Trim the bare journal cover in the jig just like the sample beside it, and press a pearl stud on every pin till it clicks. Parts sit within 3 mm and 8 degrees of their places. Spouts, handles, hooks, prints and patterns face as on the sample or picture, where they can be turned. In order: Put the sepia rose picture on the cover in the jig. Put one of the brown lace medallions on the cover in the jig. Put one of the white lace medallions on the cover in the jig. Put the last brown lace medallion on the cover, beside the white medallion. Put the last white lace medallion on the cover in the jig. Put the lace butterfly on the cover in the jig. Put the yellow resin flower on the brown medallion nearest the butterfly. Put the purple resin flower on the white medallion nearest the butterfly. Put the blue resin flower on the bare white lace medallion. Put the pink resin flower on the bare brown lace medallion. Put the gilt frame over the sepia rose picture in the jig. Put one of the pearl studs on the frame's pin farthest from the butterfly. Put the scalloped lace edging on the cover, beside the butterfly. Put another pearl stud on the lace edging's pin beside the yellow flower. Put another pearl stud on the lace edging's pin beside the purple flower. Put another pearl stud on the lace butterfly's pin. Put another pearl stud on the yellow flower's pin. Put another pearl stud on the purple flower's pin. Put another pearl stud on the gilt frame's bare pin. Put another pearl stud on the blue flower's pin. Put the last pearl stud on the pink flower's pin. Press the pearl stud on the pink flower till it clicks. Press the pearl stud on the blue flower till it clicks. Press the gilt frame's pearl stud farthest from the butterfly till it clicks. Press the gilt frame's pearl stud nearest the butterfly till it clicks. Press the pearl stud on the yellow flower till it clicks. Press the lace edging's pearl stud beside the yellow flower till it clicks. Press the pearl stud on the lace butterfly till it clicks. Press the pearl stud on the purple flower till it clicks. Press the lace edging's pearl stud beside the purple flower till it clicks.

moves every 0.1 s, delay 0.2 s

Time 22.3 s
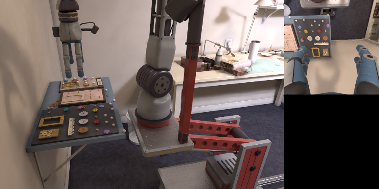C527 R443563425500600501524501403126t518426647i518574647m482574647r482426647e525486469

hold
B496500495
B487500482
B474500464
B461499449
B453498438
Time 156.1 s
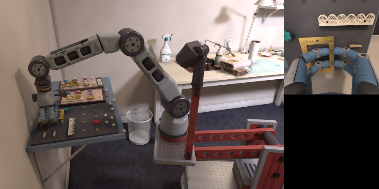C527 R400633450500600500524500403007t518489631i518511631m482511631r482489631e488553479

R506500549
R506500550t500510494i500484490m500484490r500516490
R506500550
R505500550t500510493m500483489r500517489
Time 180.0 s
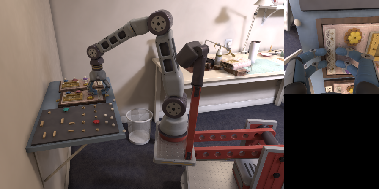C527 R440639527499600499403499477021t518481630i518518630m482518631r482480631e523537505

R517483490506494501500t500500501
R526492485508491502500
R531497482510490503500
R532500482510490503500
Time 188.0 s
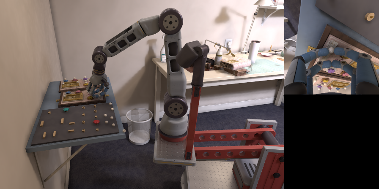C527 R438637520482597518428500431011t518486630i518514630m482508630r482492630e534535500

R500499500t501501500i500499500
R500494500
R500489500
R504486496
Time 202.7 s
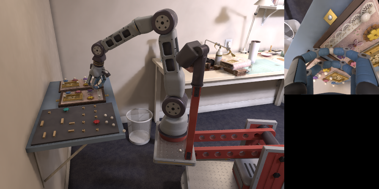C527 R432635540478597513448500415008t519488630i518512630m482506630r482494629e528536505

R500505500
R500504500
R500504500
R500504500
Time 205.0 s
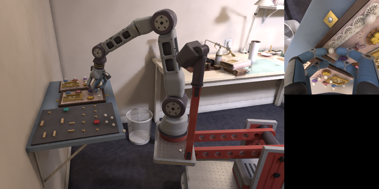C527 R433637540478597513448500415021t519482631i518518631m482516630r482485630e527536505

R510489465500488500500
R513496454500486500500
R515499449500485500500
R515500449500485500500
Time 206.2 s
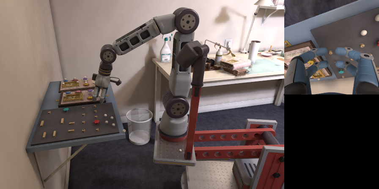C527 R447631488474597500501501400017t519483631i518516631m482516630r482484630e550534499

R509508467500489500500
R505513479499492500500
R502512490
R501508497
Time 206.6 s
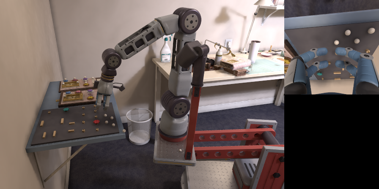C527 R452632470474596496520501402017t519483631i518516631m482516630r482484630e551534500

hold
hold
R500500500
hold
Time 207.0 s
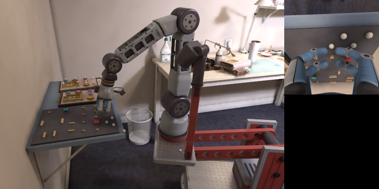C527 R452636468474596494523500403017t519483631i518516631m482516630r482484630e549534499

hold
R500505500
R500509499
R499510499
R499508500
R500506501
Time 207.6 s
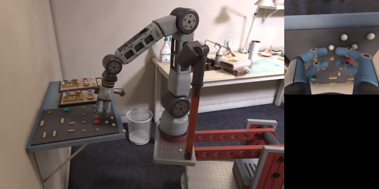C527 R452638467474596494523500403017t519483631i518516631m482516630r482484630e548534499

R500503500
R500501500
hold
hold
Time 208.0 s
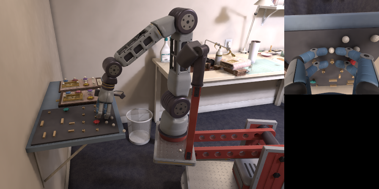C527 R452640467474596494523500403017t519483631i518516631m482516630r482484630e546534499

R501501500t500503500i500496500m500497500r500503500
R501502500t500505500i500495500m500495500r500505500
Ri500495500
Rt500501500m500495500r500505500
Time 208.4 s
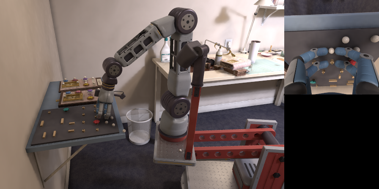C527 R452641467474596494523500403014t519485631i518515631m482515630r482485630e546534499

Rt500498499i500500499m500495500r500505500
Ri500500499m500495500r500505500
Rt500499500m500495500r500505500
Rt500501500i500499500m500499500r500501500
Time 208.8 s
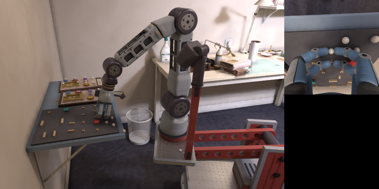C527 R452641467474596494523500403012t519486630i518513631m482509631r482491630e546534499

Rt500505498i500493497m500495497r500505497
R500499500t500509496i500488494m500490493r500510493
R500495500i500488494m500489493r500510493
R500489500
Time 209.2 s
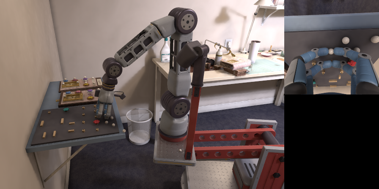C527 R452641467474596494523500403009t519487630i518512630m482506630r482494630e546534499

R499480501t500508496i500488494r500510494
R497474505500499499500t500505498i500492496m500493497r500506497
R488479520t500504498i500493497m500495498r500505498
R479488536500500500500
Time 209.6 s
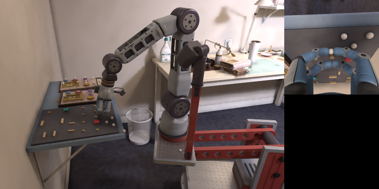C527 R452635468474596494523500403007t519488630i518511630m482506630r482494629e549534499

R474496546m500495497
R473498549t500505497i500492495m500494496r500507496
R472501550t500506497i500490495m500492496r500508496
R472500550i500489494m500491495r500509495
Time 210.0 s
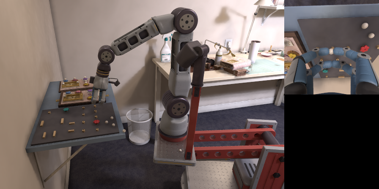C527 R444630483475597493524499403008t519488630i518511631m482506630r482494630e547534499

R472500550t500508496i500488493m500490494r500510494
R473500550t500509495i500487492m500488493r500511493
R474501548i500486492m500488492r500512492
R476502544t500508495i500487492m500489493r500511493
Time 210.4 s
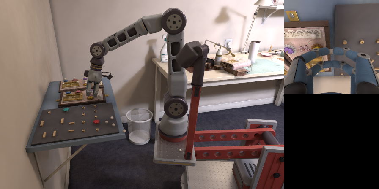C527 R432630505475597493524499403007t519488631i518511631m482506630r482494630e537534499

R481506534t499509495i500486492m500488492r500512492
R487510523t499506496i500490494m500492495r500508495
R493510512t500504498i500493496m500495497r500505497
R497508504
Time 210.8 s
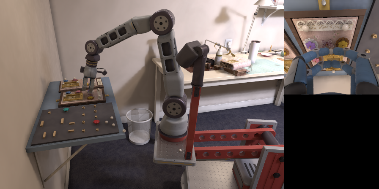C527 R424632521475597493524499403007t518488630i518511631m482506630r482494630e525536504

hold
hold
hold
hold
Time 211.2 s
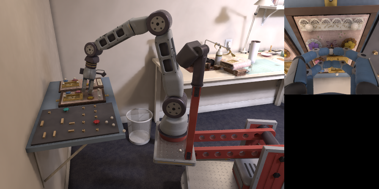C527 R422634523475597494524500403008t519488631i518511631m482506630r482494630e522537505

hold
R501501500
R502503500
R502505500
R501506499
R500505500
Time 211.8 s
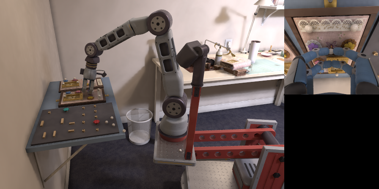C527 R423635523475597494524500403008t519488631i518511631m482506630r482494630e522537505

R500504500
R501504500
R501504500
R500504500
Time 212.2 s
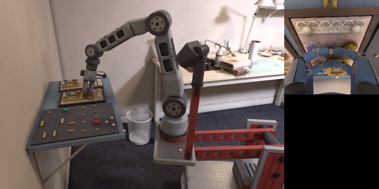C527 R423637523475597494524500403008t519488631i518511631m482506630r482494630e522537505

R499504500
R500504500t500505497i500492496m500494496r500507496
R500500500t500506497i500491495m500492495r500508495
Ri500490495m500491494r500509494
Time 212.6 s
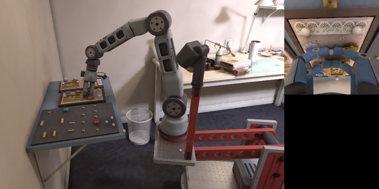C527 R423638523475597494524500403007t519488630i518511630m482506630r482494630e521537505

hold
hold
Rr500509495
hold
Rm500492495r500508495
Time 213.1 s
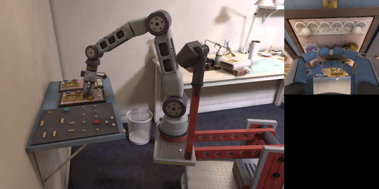C527 R423638523475597494524500403007t519488630i518511630m482506630r482494630e521537505

Rt500502499i500495498m500496498r500504498
R500500500t500499500i500499500m500499500r500501500
Ri500501500m500501500r500499500
R500500500t500499500
Ri500501500m500501500r500499500
Rt500498500i500502500m500502500r500498500
Rt500494500i500506500m500506500r500494500
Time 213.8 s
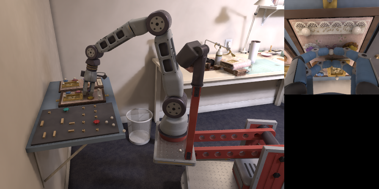C527 R423638523475597494524500403010t519486630i518513631m482507630r482493630e521537505

Rm500508500r500492500
R499499500t500498500i500503500m500507500r500493500
R499498500t500502500i500499500
R500494500i500499500
R501488499
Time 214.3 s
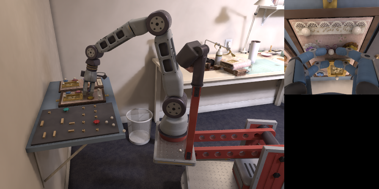C527 R423638523475597494524500403021t519481630i518518631m482514630r482486630e521537505

R504484493500499500500
R509484484500498500500
R516489471500497500500
R522495460500496500500
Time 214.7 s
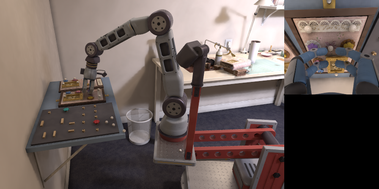C527 R424634522475597494524500403017t519484630i518517630m482516631r482484630e524537504

R526499454500495500500
R527500453500495500500
R527500453500496500500
R526500453500496500500
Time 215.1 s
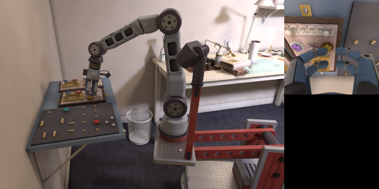C527 R432631507475597493529500404017t519484630i518517630m482516631r482484630e534535500

R526500453499495500500
R527500454499495499500
R527500454499495499500
R527500453499495499500
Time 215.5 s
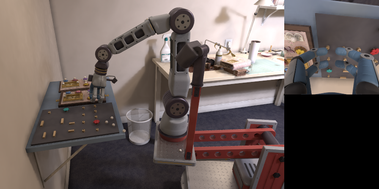C527 R443631487475597492535501406017t519484630i518517630m482516631r482484630e545534499

R526500453499495500500
R527500453500496500500
R525501455500496499500
R524501458499496499500
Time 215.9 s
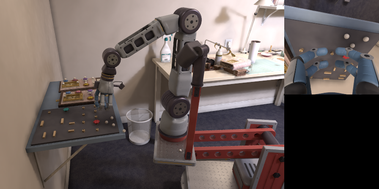C527 R454631467476597490542501409017t519484630i518517630m482516631r482484630e552534500

R519506467499496499500
R513512477499497500500
R506513488
R502509496
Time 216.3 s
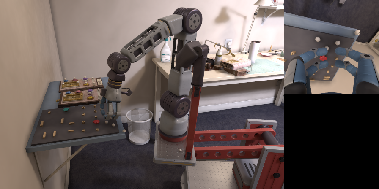C527 R464632449477597489547501412017t519484630i518517630m482516631r482484630e552534502

R500505499
hold
hold
R500500501
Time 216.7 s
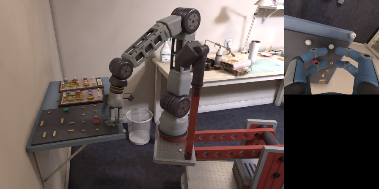C527 R465636446477597488548500412017t519484630i518517630m482516631r482484630e550534501

hold
hold
hold
R499505500
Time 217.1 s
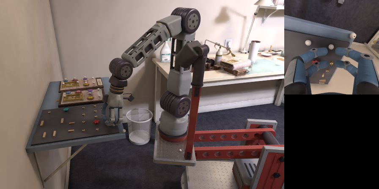C527 R465636446477597488548500412017t519484630i518517630m482516631r482484630e550534501

R498509499
R498510499
R499508500
R500505500
R500503500
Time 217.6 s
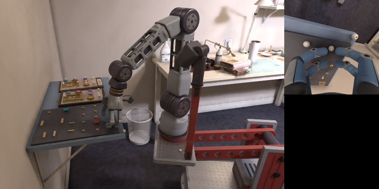C527 R465639446477597488548500412017t519484630i518517630m482516631r482484630e548534500

R500502500
hold
hold
hold
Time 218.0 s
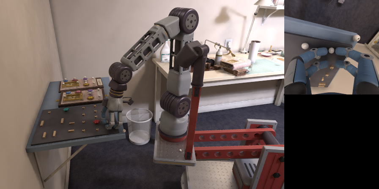C527 R465641446477597488548500412017t519484630i518517630m482516631r482484630e548534500

Rt500503500i500497500m500497500r500503500
R501501500t500505500i500495500m500495500r500505500
Ri500495500m500495500
R500501500t500504500i500495500m500495500r500505500
Rt500498500i500501500m500495500r500505500
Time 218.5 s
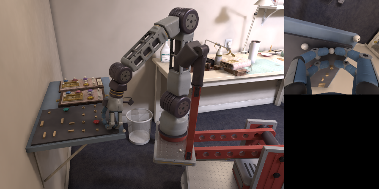C527 R465641446477597488548500412011t519487630i518514631m482513631r482487630e548534500

Rm500495500r500505500
Ri500501499m500495500r500505500
Rt500502500i500497499m500498499r500501499
Rt500506498i500492496m500494496r500506496
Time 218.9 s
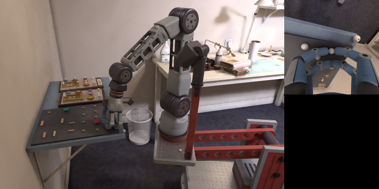C527 R465641446477597488548500412012t519486630i518514631m482507631r482492631e548534499

R500499500t500509496i500487494m500490493r500510493
R500495500i500488494
R500490500t500508496i500488494m500490494r500510494
R500481500m500489494
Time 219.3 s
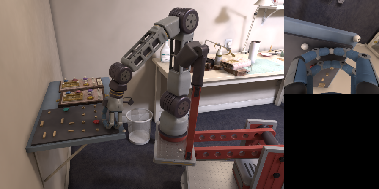C527 R465641446477597488548500412008t519488630i518512630m482506630r482494629e548534499

R498475502r500511494
R490476512500501500500i500487493
R481481524500503500500t499508495m500489493
R473489533500504500500
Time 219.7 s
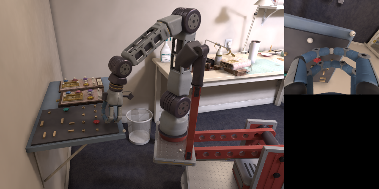C527 R464632447477597488548500412007t519489630i518512630m482505630r482494630e551534502

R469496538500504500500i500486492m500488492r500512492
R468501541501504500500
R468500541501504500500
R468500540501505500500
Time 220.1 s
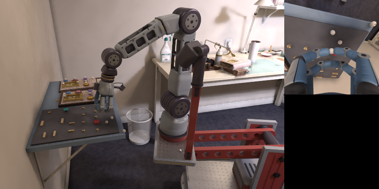C527 R453628461477597488543499410007t518489630i518512630m482506630r482494630e550534500

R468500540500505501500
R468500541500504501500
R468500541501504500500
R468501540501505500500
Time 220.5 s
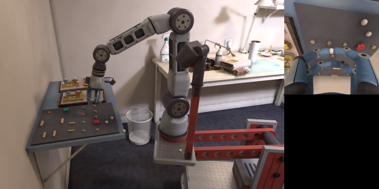C527 R440628479476597490537499407007t518489630i518512630m482506630r482494630e543534498

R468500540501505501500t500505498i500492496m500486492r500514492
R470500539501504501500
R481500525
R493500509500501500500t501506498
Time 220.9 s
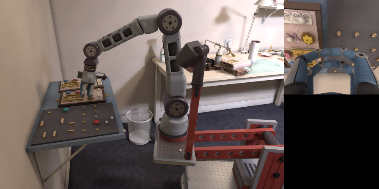C527 R426628496476597492531500405000t518493628i518505627m482505630r482495630e532535499

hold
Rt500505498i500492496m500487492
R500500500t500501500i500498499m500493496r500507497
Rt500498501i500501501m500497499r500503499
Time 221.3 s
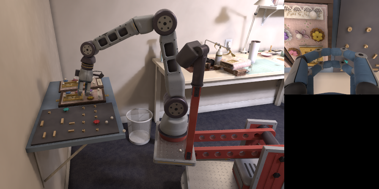C527 R423629501476597492530500405000t519494629i518505628m482505630r482495630e527536500

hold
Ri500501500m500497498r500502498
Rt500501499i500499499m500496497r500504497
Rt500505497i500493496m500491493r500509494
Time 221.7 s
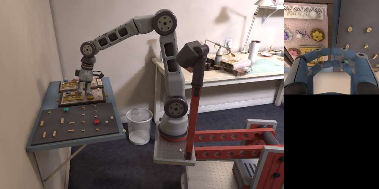C527 R423629501476597492530500405000t519492630i518506629m482506631r482494631e527536500

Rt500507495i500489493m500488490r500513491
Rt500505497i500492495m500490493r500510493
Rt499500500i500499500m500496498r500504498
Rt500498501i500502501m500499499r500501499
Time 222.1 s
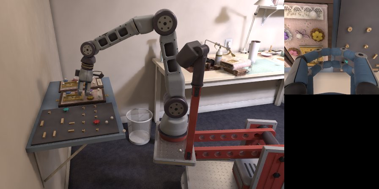C527 R423629501476597492530500405000t519493628i518505628m482506630r482494630e527536500

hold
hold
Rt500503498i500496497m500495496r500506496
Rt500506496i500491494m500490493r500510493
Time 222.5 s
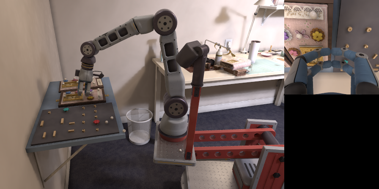C527 R423629501476597492530500405000t519491629i518507629m482506630r482493630e527536500

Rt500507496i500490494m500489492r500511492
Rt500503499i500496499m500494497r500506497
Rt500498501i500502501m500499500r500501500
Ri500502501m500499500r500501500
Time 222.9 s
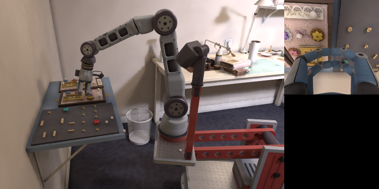C527 R423629501476597492530500405000t519493628i518505628m482506629r482494629e527536500

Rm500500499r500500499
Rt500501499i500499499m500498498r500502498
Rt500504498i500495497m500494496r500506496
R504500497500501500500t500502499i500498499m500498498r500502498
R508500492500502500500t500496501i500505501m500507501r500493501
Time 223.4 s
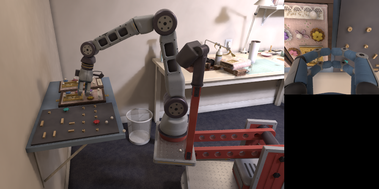C527 R423629501476597492530500405000t519491629i518507629m482507629r482493629e527536500

R514501485500503500500t500491502i500511502m500514502r500486502
R520502480500504500500t500491502i500511502m500514502r500486502
R527501474500506500500m500509501r500491501
R532501469500508500500i500503501m500503500r500497500
